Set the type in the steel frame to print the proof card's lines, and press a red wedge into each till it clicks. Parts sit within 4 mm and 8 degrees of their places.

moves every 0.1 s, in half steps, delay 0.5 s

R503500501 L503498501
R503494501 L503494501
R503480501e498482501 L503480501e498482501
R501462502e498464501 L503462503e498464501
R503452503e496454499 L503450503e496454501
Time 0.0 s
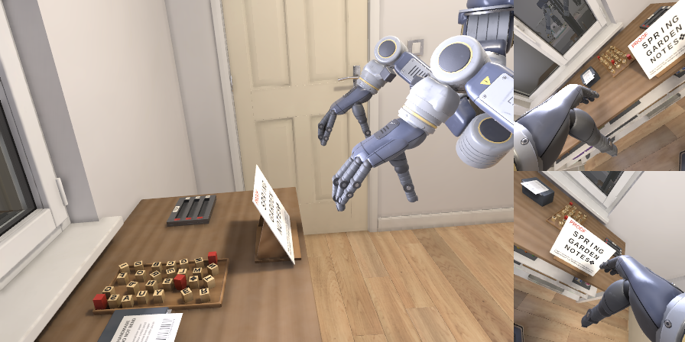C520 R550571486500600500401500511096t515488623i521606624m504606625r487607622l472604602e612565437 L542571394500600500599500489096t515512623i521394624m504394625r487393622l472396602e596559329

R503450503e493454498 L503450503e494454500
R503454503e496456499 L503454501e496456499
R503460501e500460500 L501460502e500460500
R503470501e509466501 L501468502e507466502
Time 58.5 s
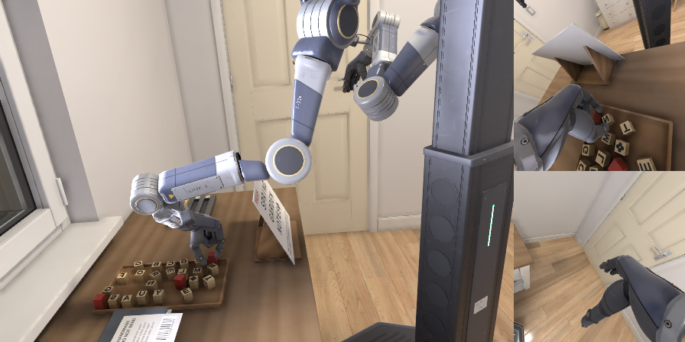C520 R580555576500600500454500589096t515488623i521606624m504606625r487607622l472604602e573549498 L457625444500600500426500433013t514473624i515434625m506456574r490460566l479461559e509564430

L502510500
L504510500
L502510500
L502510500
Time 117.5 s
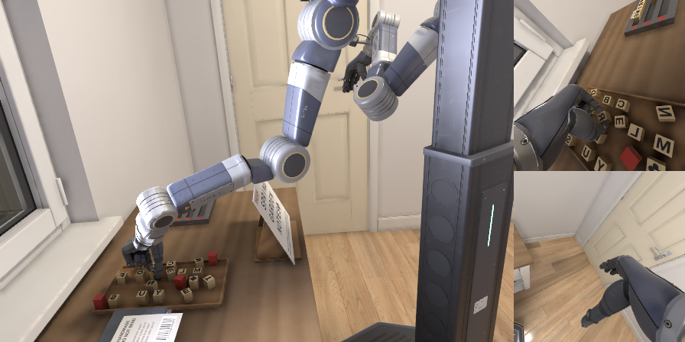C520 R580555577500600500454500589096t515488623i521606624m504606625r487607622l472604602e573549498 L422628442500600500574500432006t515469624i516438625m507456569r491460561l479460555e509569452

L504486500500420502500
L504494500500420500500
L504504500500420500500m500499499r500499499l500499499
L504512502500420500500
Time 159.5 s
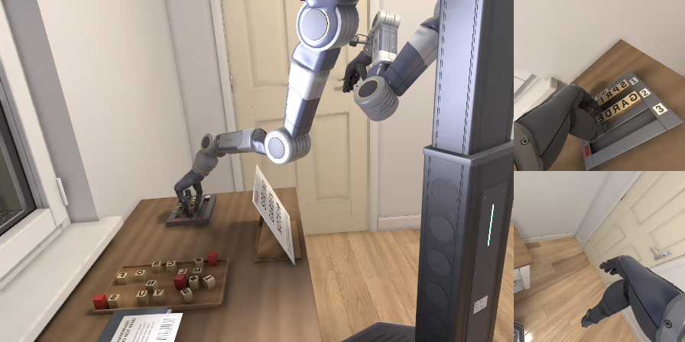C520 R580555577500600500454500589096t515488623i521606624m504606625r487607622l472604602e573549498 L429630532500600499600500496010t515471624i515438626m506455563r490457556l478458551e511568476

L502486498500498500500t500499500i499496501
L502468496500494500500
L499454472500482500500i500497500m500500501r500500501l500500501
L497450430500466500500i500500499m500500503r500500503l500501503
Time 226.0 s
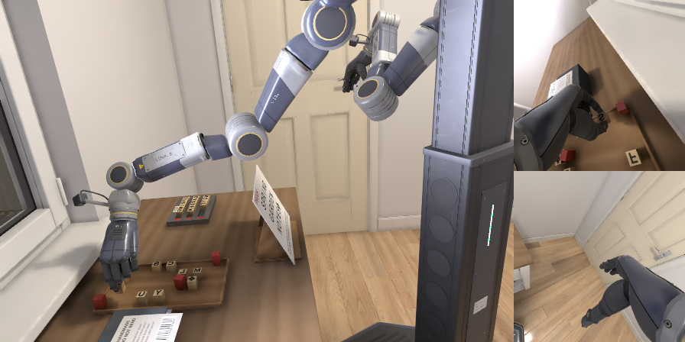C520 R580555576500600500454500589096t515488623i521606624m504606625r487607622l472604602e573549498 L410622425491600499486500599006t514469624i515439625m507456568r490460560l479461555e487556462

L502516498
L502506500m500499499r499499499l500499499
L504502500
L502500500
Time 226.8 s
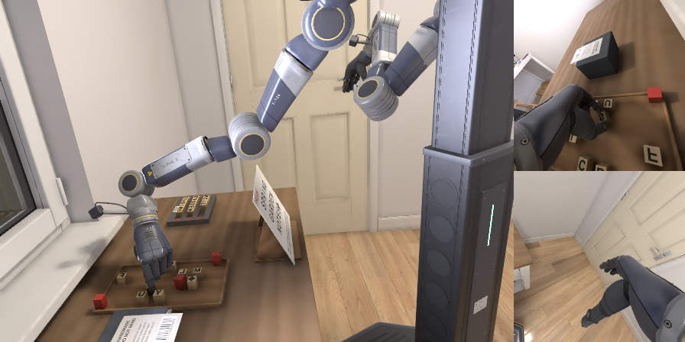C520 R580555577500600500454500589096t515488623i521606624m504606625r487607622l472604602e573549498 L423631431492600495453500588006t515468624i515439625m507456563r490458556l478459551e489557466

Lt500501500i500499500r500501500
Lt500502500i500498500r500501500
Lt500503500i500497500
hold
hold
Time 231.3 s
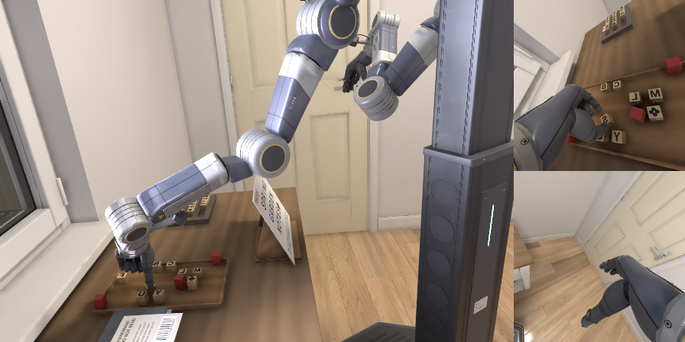C520 R580555577500600500454500589096t515488623i521606624m504606625r487607622l472604602e573549498 L422628431500600500544499410012t515473624i515433625m506457574r490459566l479461559e496560439

hold
hold
Lt500496500i500504500
hold
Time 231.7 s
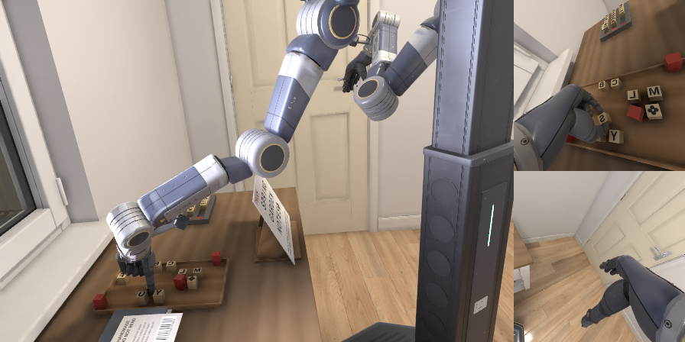C520 R580555577500600500454500589096t515488623i521606624m504606625r487607622l472604602e573549498 L422631431500600500544499410012t515473624i515433625m506457574r490459566l479461559e496560439

Li500504500
Lt500497500i500504500
Lt500497499i500505499m500500499
Lt501491497i501510496m500500497r500500498l500500498
Lt501485495i502515494r500500497
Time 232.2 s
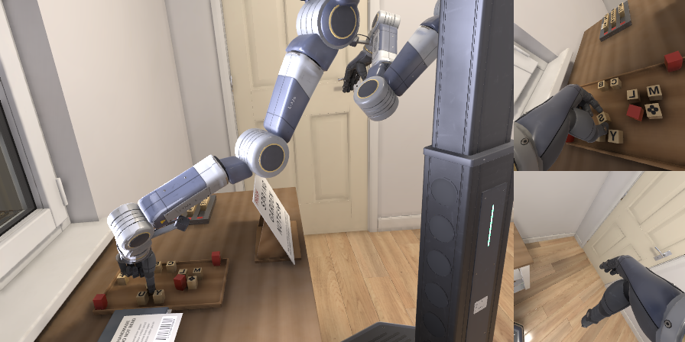C520 R580555577500600500454500589096t515488623i521606624m504606625r487607622l472604602e573549498 L422631431500600500544499410009t515470624i516436625m506457574r490459566l479461559e496560439

Li502513495m500500497l501500497
L502490500i502513496m500500497r500500497
L502470500500498502500t502485496m500500497r500500497l501499498
L505450512500492502500m500500497l500500498
L509434535500480502500t502486496m500500497r500500497l500500498
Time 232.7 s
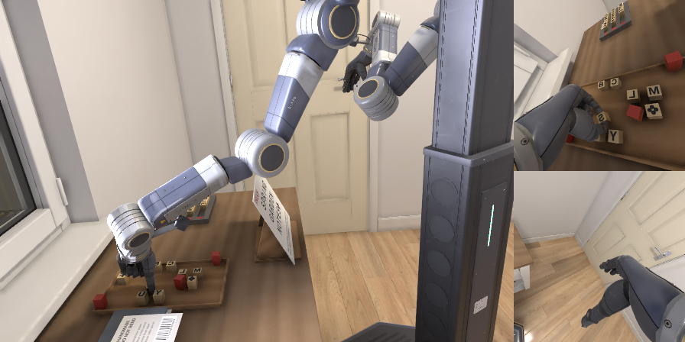C520 R580555577500600500454500589096t515488623i521606624m504606625r487607622l472604602e573549498 L422631431500600500544499410006t515469624i515439625m506456572r490459564l479461558e496560439

L514436567500472504500
L521460596503468506500m500500497r500499497l500499498
L523484614503464506500
L523496620502464504500m500500497l500499498
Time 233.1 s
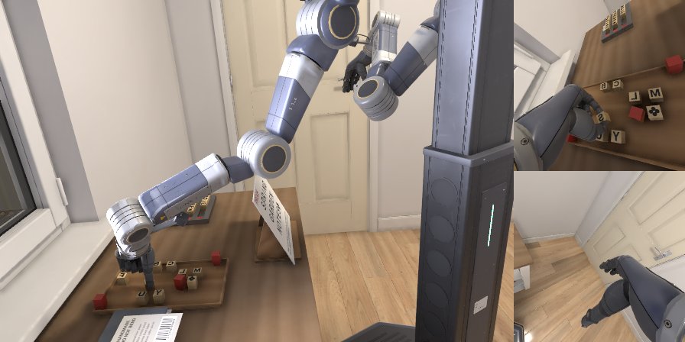C520 R580555576500600500454500589096t515488623i521606624m504606625r487607622l472604602e573549498 L422627432500600500546500411006t515468624i515439625m506456569r490459561l479460555e497561439

L525500620502464504500
L525500620503464506500m500499498r500499499l500499499
L525498620505466508500
L523498618505466506500
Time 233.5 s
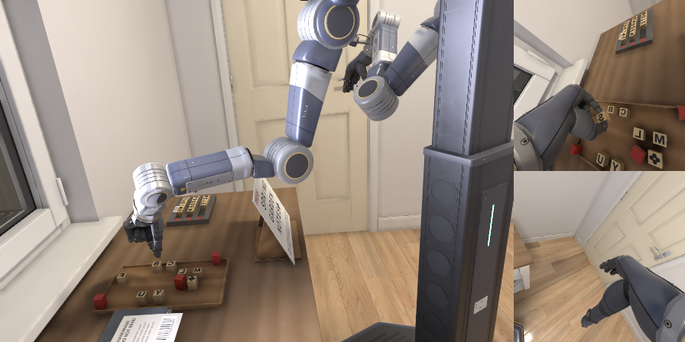C520 R580555577500600500454500589096t515488623i521606624m504606625r487607622l472604602e573549498 L426616451496600499566502425006t515468624i515438625m507456565r490459558l479460553e514571453

L523498618505464506500
L523498620505464506500
L525500620505464506500
L523498618505464506500
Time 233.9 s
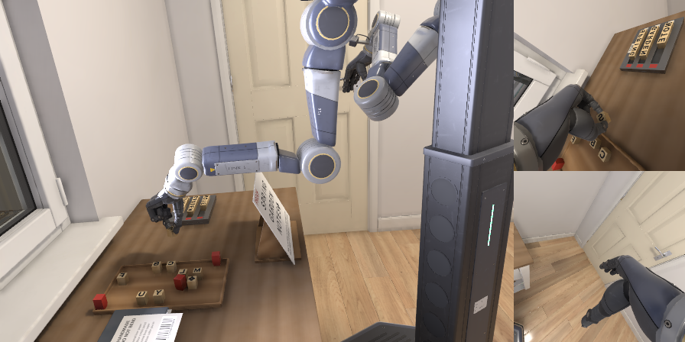C520 R580555577500600500454500589096t515488623i521606624m504606625r487607622l472604602e573549498 L430617474493600499582505443006t515468624i515438625m507455563r490458557l478459551e527574457

L523502614507464505500
L522510608507466505500
L518520587505472506500
L511530549504482504500e466492523
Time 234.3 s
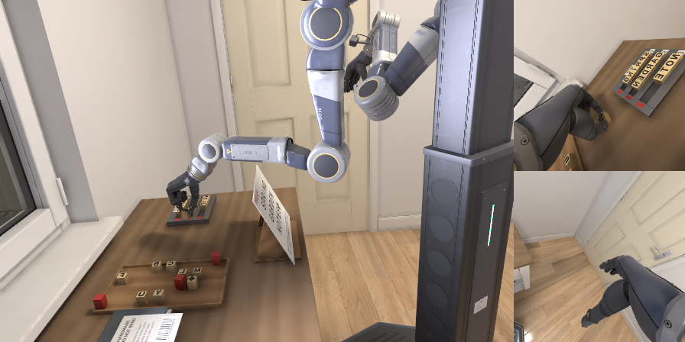C520 R580555577500600500454500589096t515488623i521606624m504606625r487607622l472604602e573549498 L434617501490599500593510466006t515468624i515438625m507455562r490458556l478458551e534574457

L506528518504490502500
L502514502
hold
hold
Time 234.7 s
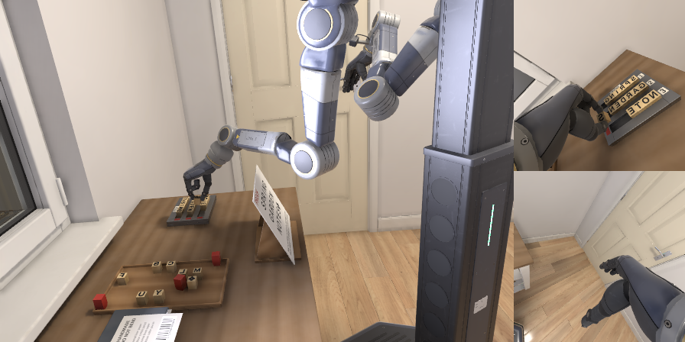C520 R580555577500600500454500589096t515488623i521606624m504606625r487607622l472604602e573549498 L439619525486599500599514490006t515468624i515438625m507455562r490458556l478458551e526574462

hold
L502500500
L502506502
L502508502
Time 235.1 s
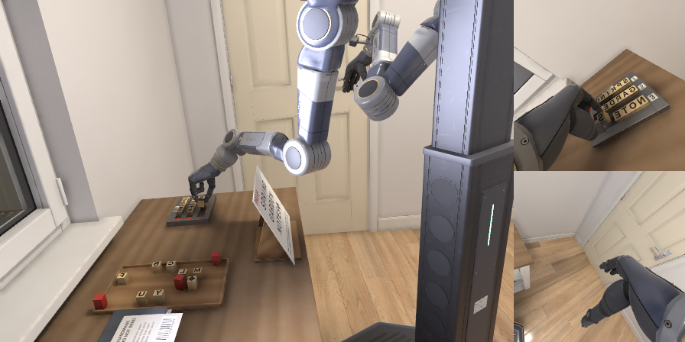C520 R580555576500600500454500589096t515488623i521606624m504606625r487607622l472604602e574549498 L439623530484599501599516497006t515468624i515438625m507455562r490458556l478458551e522573465

L502508502
L502508502
L502510502
L502508502
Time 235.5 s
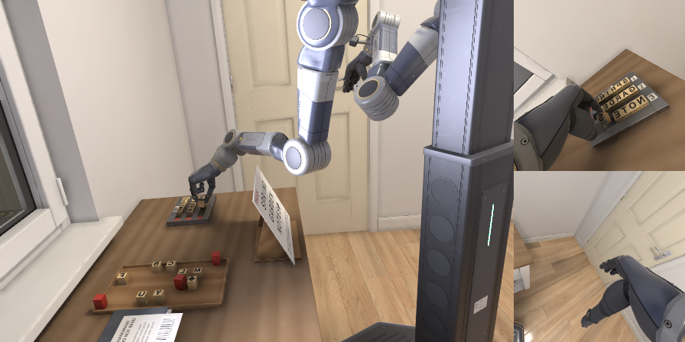C520 R580555577500600500454500589096t515488623i521606624m504606625r487607622l472604602e574549498 L439624530485599501599515497006t515468624i515438625m507455562r490458556l478458551e522573466

L502506500
L504504500
L506502499500498500500
L504502500499498494500
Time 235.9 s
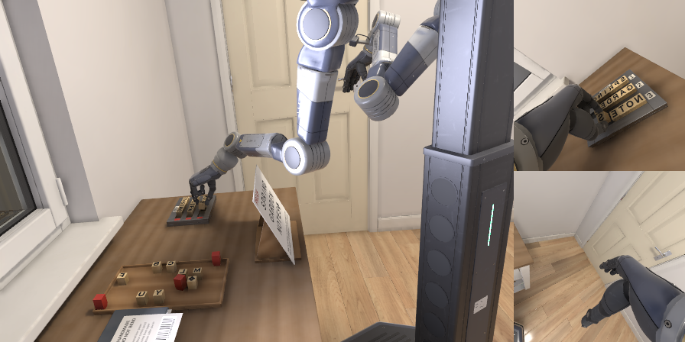C520 R580555577500600500454500589096t515488623i521606624m504606625r487607622l472604602e574549498 L439626530485599501599515497006t515468624i515438625m507455562r490458556l478458551e521572466

L498502498499500486500
L494506499498500480500
L494508501500500480500
L494506505501500486500
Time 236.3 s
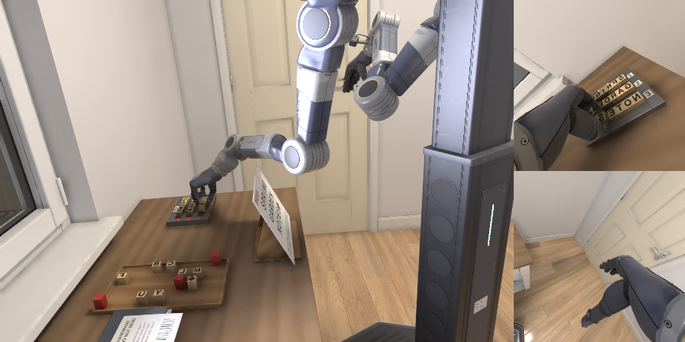C520 R580555577500600500454500589096t515488623i521606624m504606625r487607622l472604602e574549498 L440628531485599501599515498006t515468624i515438625m507455562r490458556l478458551e521572466

L499504506
L503500506500500498500
L502500504
hold
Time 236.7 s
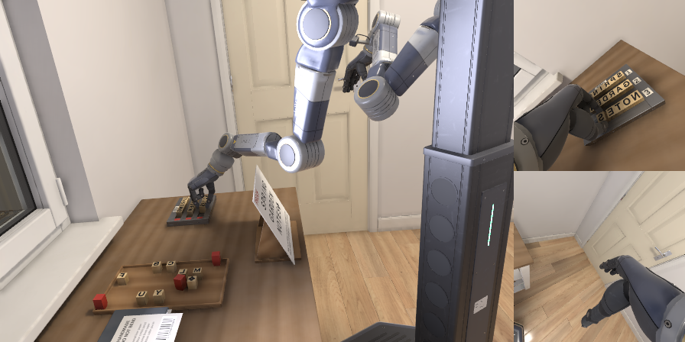C520 R580555577500600500454500589096t515488623i521606624m504606625r487607622l472604602e574549498 L439629531496600500600504498006t515468624i515438625m507455562r490458556l478458551e518571468

hold
L502498500
hold
hold
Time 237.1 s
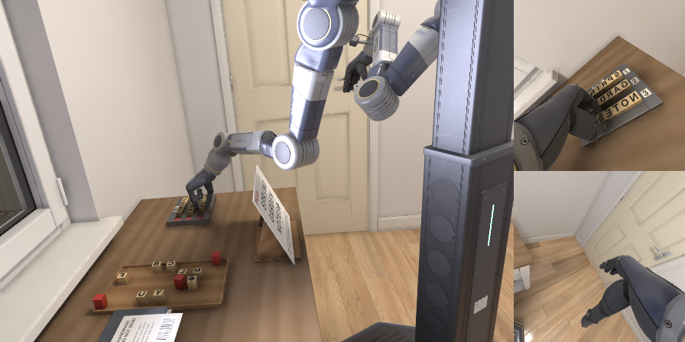C520 R580555576500600500454500589096t515488623i521606624m504606625r487607622l472604602e574549498 L439630532501600500600499498006t515468624i515439625m507455562r490458556l478458551e516570470

hold
hold
L502498500
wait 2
Lt501490497i501509497
Lt500497499i500503499
Lt500501500i500499500
Lt500502500i500498500
Lt500502500i500498500
hold
L502494498i500498500
L502476498500496500500
L503458488500486500500m500500501r500500501l500500501
L506450453500470500500t501501500i500499500m500501505r500501502
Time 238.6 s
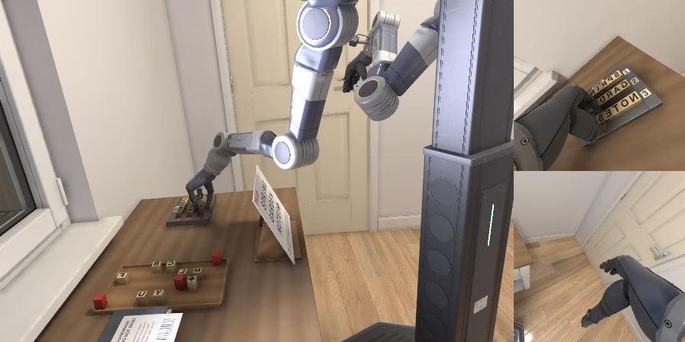C520 R580555577500600500454500589096t515488623i521606624m504606625r487607622l472604602e574549498 L439630532501600500600499498009t514470624i515437625m507455562r490458556l478458551e516570470

L508456413500454500500m500502507r500502506l501502505
L511474386500446500500t501502500m500500505r500500504l500501503
L512490374498442500500m500500503r500500503l501503504
L510498369498440500500m500500502r500500502l501502503
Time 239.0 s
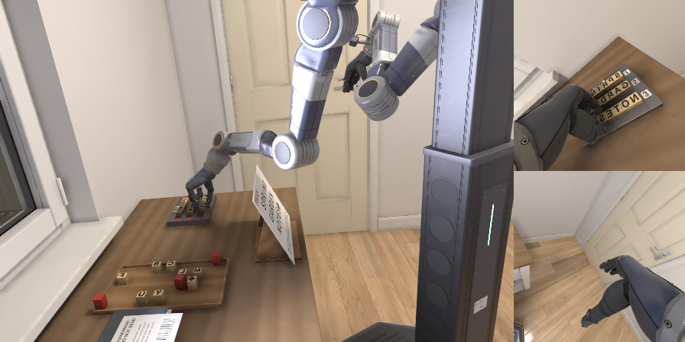C520 R580555577500600500454500589096t515488623i521606624m504606625r487607622l472604602e574549498 L439628532501600500600499499011t514471624i515435625m507455562r490458556l478458551e516570470

L510500369498440500500m500500502
L512500368498440500500m500500502r500500502
L512500370498440500500m500500502r500500502l500499501
L512498370500440500500m500500502
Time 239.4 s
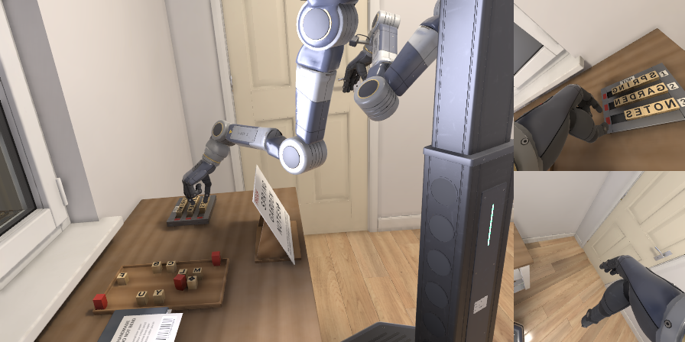C520 R580555577500600500454500589096t515488623i521606624m504606625r487607622l472604602e574549498 L440620516500600501596499529012t515472624i515434625m507457568r490459561l478460555e521572466

L512500370500440500500m499500502r500500502l500499501
L512500370498442500500m499500502
L512500372498442498500l500500501
L511502376498444500500
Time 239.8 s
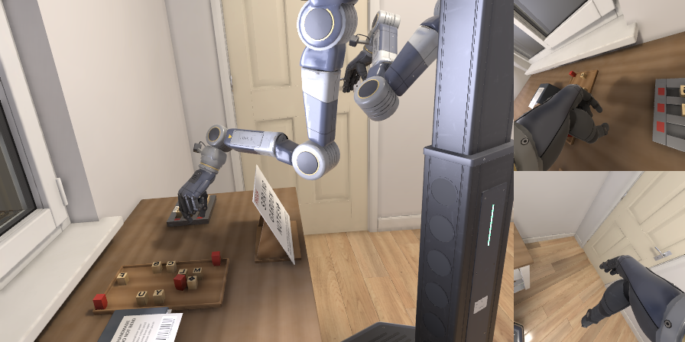C520 R580555577500600500454500589096t515488623i521606624m504606625r487607622l472604602e574549498 L442619484500600500570500572013t515473624i515434625m507457571r490459564l479462558e529574461

L508508391498450500500
L507518423500464500500
L506524457500478500500
L504516484498490500500
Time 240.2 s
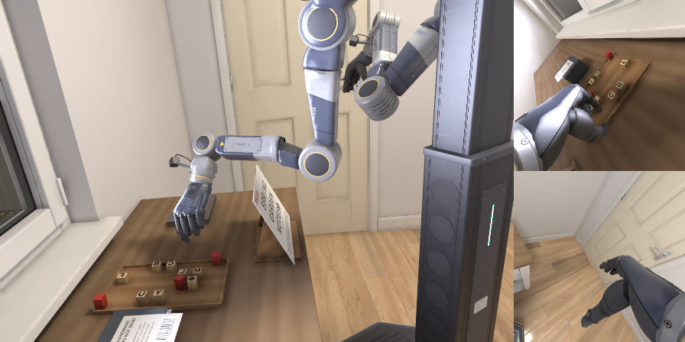C520 R580555577500600500454500589096t515488623i521606624m504606625r487607622l472604602e574549498 L444620459500600500537500593013t515473624i515434625m506457573r491459566l479461559e530574460

hold
L502498500
hold
hold
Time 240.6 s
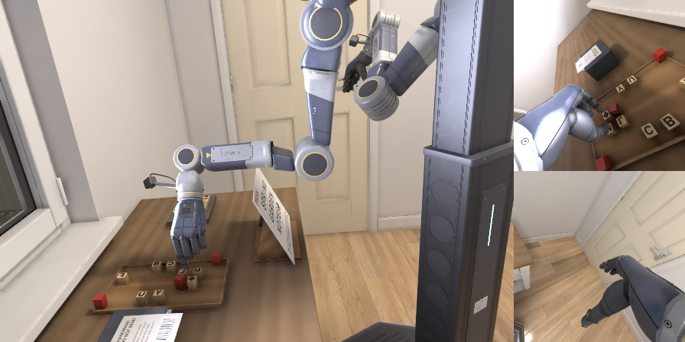C520 R580555576500600500454500589096t515488623i521606624m504606625r487607622l472604602e573549498 L446623436500600501499499600013t515473624i515434625m506457574r490459566l479461560e524573461

L504500496
L505502491
L507502489
L505504491
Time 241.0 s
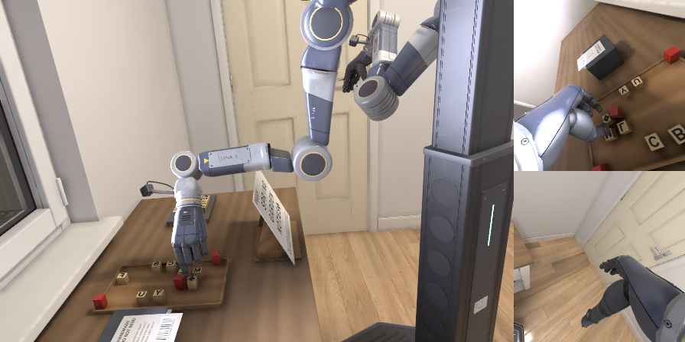C520 R580555577500600500454500589096t515488623i521606624m504606625r487607622l472604602e573549498 L446624434500600500497500600013t515473624i515434625m506457574r491459566l479461560e524573461

L504508496
L504510498
L504510498
L502510500
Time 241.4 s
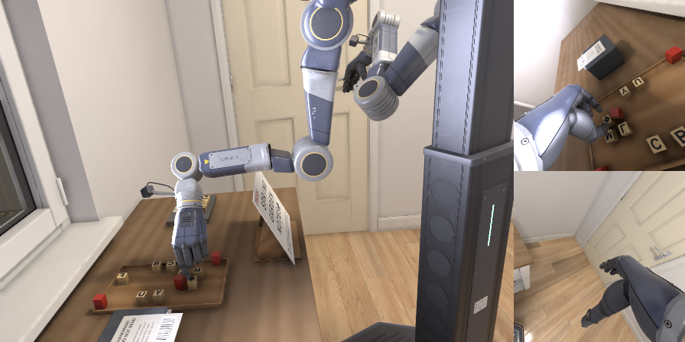C520 R580555577500600500454500589096t515488623i521606624m504606625r487607622l472604602e574549498 L446625433500600500497500600013t515473624i515434625m506457574r490459566l479461560e524573461

L502510500
L502508500
L502508500
L502510500
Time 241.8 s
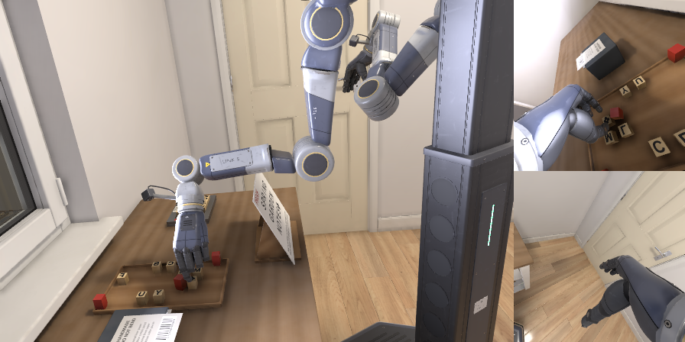C520 R580555577500600500454500589096t515488623i521606624m504606625r487607622l472604602e574549498 L447627432500600500497500600013t515473624i515434625m506457574r490459566l479461560e525573461

L502510498
L502508498
hold
hold
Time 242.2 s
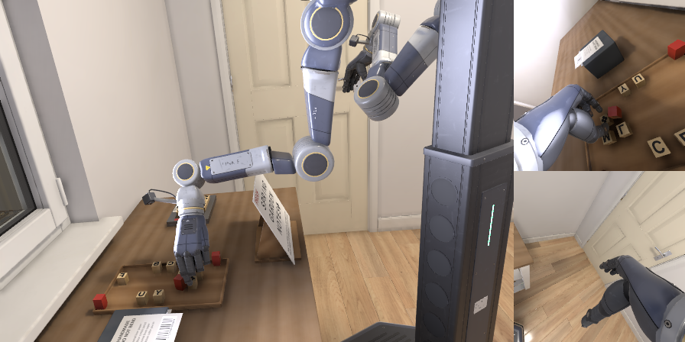C520 R580555577500600500454500589096t515488623i521606624m504606625r487607622l472604602e574549498 L447629433500600500497500600013t515473624i515434625m506457574r490459566l479461560e525573461

hold
Lt500497500i500503500
hold
Li500504500
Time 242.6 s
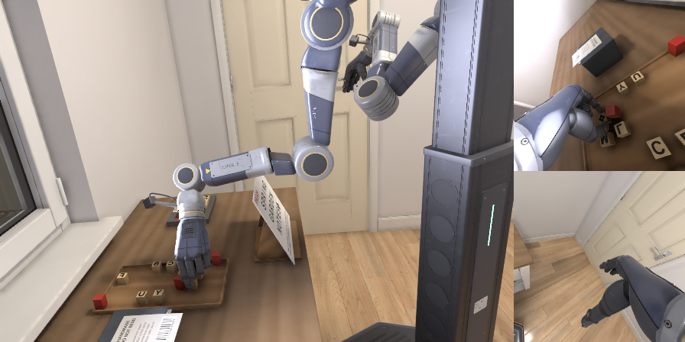C520 R580555577500600500454500589096t515488623i521606624m504606625r487607622l472604602e574549498 L447631432500600500497500600013t515473624i515434625m506457574r490459566l479461560e525573461

Lt500497500i500504500
Li500504500
Lt500501500i500501500
Lt500495499i500506498m500500499r500500499l500500499
Lt501489497i502512496m500500497r500500497l500500497
L502490500t501485495i502514495l501500497
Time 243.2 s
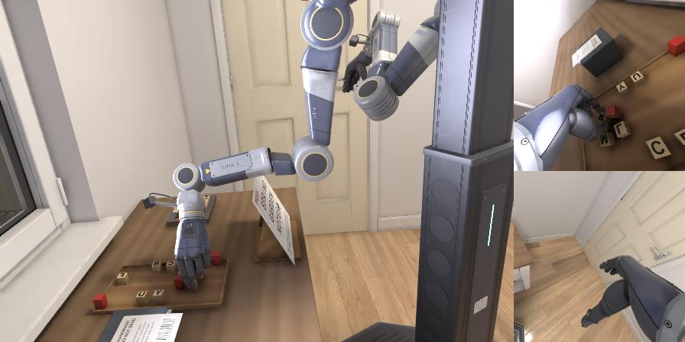C520 R580555577500600500454500589096t515488623i521606624m504606625r487607622l472604602e574549498 L447631432500600500497500600009t515471624i516436625m506457574r490459566l479461560e525573461

L502470500500504502500m500500497r499500497
L501450512500514502500t501485496i502514496m500500497r499500497l501499497
L502434540500532502500m500500497
L499436572500548504500i502514495m500500497r500500497l500500498
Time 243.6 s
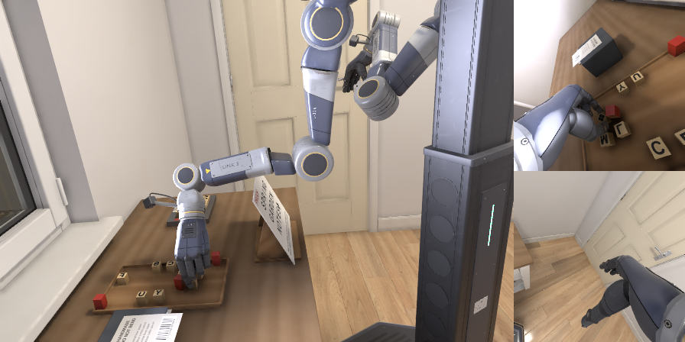C520 R580555577500600500454500589096t515488623i521606624m504606625r487607622l472604602e574549498 L447631432500600500497500600008t515471624i516438625m506457574r491459566l479461560e525573461

L496460603499556506500m500500497r500499497l500500498
L493484621499558506500
L492496627499558506500m500500497r500499497l500499498
L492500627497560506500
